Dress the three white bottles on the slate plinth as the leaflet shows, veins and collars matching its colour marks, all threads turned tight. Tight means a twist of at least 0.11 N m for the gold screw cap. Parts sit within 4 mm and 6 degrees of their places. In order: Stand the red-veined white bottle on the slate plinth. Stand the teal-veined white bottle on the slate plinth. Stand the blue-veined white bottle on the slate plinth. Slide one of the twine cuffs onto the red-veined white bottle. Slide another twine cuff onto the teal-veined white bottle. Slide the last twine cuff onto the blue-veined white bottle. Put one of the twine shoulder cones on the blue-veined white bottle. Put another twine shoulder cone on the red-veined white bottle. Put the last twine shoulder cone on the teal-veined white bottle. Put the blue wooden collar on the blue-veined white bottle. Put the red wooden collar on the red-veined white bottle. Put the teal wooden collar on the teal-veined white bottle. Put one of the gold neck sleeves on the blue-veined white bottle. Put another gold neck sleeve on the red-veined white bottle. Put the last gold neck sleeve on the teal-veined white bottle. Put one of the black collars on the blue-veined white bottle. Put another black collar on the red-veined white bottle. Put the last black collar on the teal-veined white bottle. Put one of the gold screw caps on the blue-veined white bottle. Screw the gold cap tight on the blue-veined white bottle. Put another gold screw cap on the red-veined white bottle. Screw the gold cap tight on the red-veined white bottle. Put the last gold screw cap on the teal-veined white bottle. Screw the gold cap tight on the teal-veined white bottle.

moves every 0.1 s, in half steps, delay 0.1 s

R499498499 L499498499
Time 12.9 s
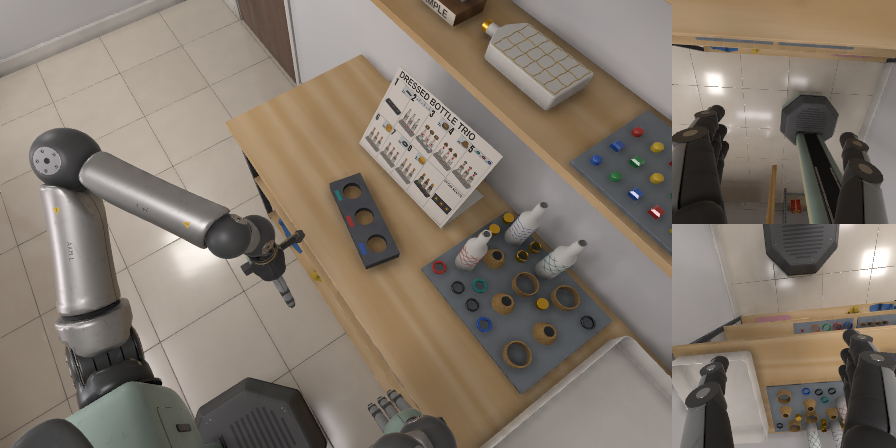C564 R528710241500600499447501585126t500425645i523574647m500574647r477574647e519622167 L461725325500600499553499415126t500576645i523426647m500426647r477426647e390629343

hold
L500498500500496497500
L503498503499490496500
L507498507497484494500
L511496512496478490500e483508505
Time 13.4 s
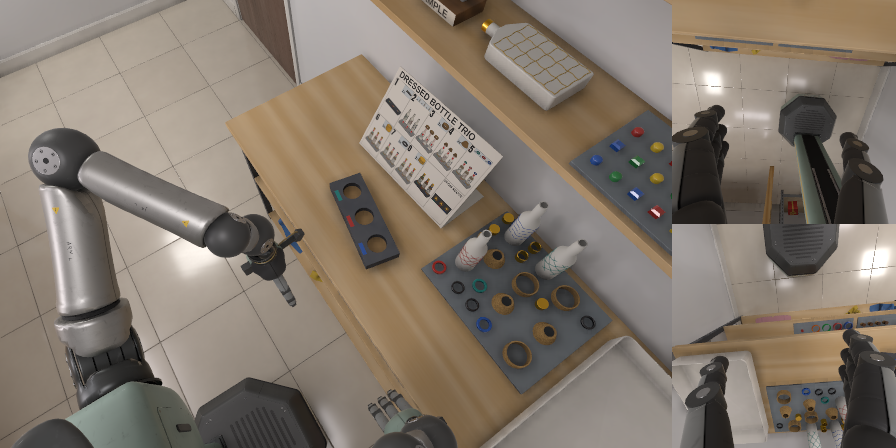C564 R528710241500600499447501585126t500425645i523574647m500574647r477574647e519622167 L461725325501600499556498417126t500576645i523426647m500426647r477426647e389630343

L513496518494474487500e476510506
L516494521492468485500e470516508
L518494524491460481500e467522511
L521494530490454480500e462528512
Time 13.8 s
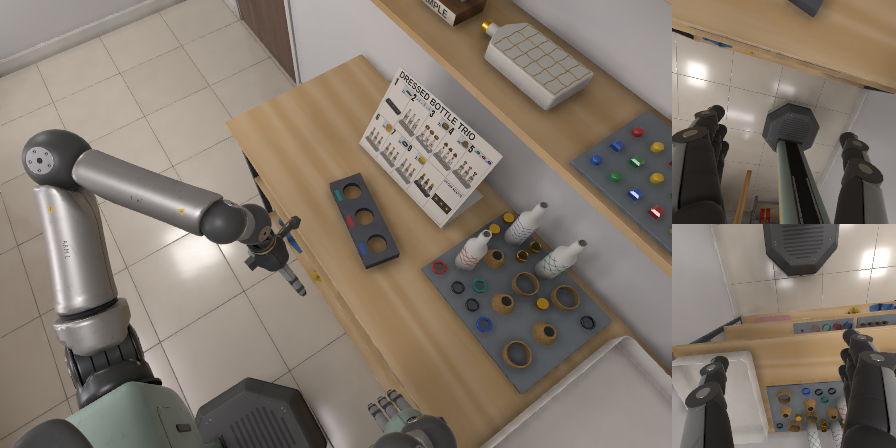C564 R528710241500600499447501585126t500425645i523574647m500574647r477574647e519622167 L464724329511599495571489430126t500576645i523426647m500426647r477426647e384633345

L522492534486450478500e458532513
L526492538482446476500e455538513
L527492543477440475500e453544513
L527492545473438473500e451550511
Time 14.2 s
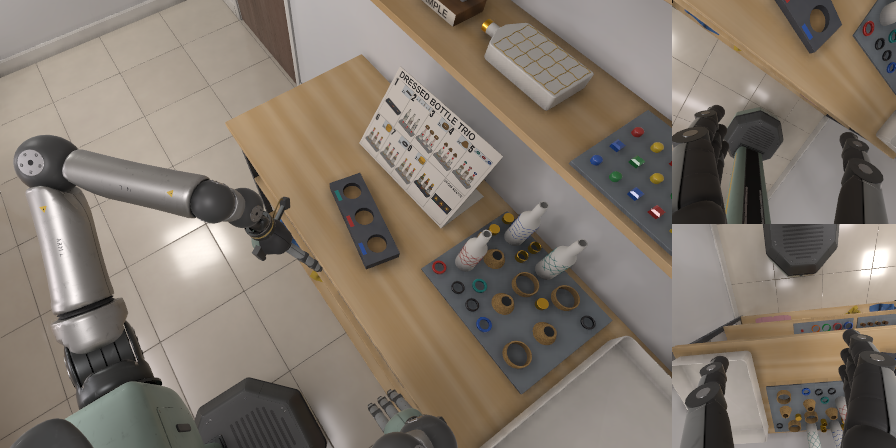C564 R528710241500600499447501585126t500425645i523574647m500574647r477574647e519622167 L470723337529595492588470464126t500576645i523426647m500426647r477426647e375640347

L529490547469434471500e451556511
L530492551463430471500e454562512
L530494551459430469500e458570510
L531496553454430469500e460576509
